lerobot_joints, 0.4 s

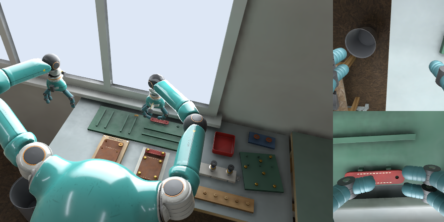R joints 113 30 -73 56 87 -89 -39, 627 -31 56, 0 0 -100, 1 100 0, 30, tips 0 -24 130, 12 23 130, -12 23 131. L joints 126 91 -100 93 -75 81 -65, 527 405 131, 0 1 -100, -1 -100 -1, 106, tips 0 62 145, 12 -61 147, -12 -61 147. Torso joints 370. Base. Camera -381 -259 1158, 69 12 -71, 23 -97 7
{"right_j1.pos": 112.5, "right_j2.pos": 30.4, "right_j3.pos": -73.1, "right_j4.pos": 56.4, "right_j5.pos": 87.4, "right_j6.pos": -89.2, "right_j7.pos": -39.4, "right_grip.pos": 24, "right_thumb_x.pos": 0.0, "right_thumb_y.pos": -23.9, "right_thumb_z.pos": 129.7, "right_index_x.pos": 11.5, "right_index_y.pos": 23.2, "right_index_z.pos": 130.5, "right_middle_x.pos": -11.5, "right_middle_y.pos": 23.1, "right_middle_z.pos": 130.5, "left_j1.pos": 125.6, "left_j2.pos": 91.2, "left_j3.pos": -100.4, "left_j4.pos": 93.0, "left_j5.pos": -74.5, "left_j6.pos": 81.4, "left_j7.pos": -65.1, "left_grip.pos": 84, "left_thumb_x.pos": 0.0, "left_thumb_y.pos": 62.1, "left_thumb_z.pos": 145.0, "left_index_x.pos": 11.5, "left_index_y.pos": -60.7, "left_index_z.pos": 146.6, "left_middle_x.pos": -11.5, "left_middle_y.pos": -60.5, "left_middle_z.pos": 146.6, "t1.pos": 369.8, "forward.pos": 0.0, "left.pos": 0.0, "turn_left.pos": 0.0}

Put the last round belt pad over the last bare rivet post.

{"right_j1.pos": 112.5, "right_j2.pos": 30.5, "right_j3.pos": -73.1, "right_j4.pos": 56.6, "right_j5.pos": 87.4, "right_j6.pos": -89.2, "right_j7.pos": -39.3, "right_grip.pos": 24, "right_thumb_x.pos": 0.0, "right_thumb_y.pos": -24.1, "right_thumb_z.pos": 129.7, "right_index_x.pos": 11.5, "right_index_y.pos": 23.4, "right_index_z.pos": 130.4, "right_middle_x.pos": -11.5, "right_middle_y.pos": 23.2, "right_middle_z.pos": 130.4, "left_j1.pos": 125.7, "left_j2.pos": 91.2, "left_j3.pos": -100.4, "left_j4.pos": 93.1, "left_j5.pos": -74.5, "left_j6.pos": 81.4, "left_j7.pos": -65.0, "left_grip.pos": 84, "left_thumb_x.pos": 0.0, "left_thumb_y.pos": 62.0, "left_thumb_z.pos": 145.1, "left_index_x.pos": 11.5, "left_index_y.pos": -61.0, "left_index_z.pos": 146.5, "left_middle_x.pos": -11.5, "left_middle_y.pos": -60.9, "left_middle_z.pos": 146.5, "t1.pos": 369.8, "forward.pos": 10.0, "left.pos": 59.2, "turn_left.pos": 0.0}
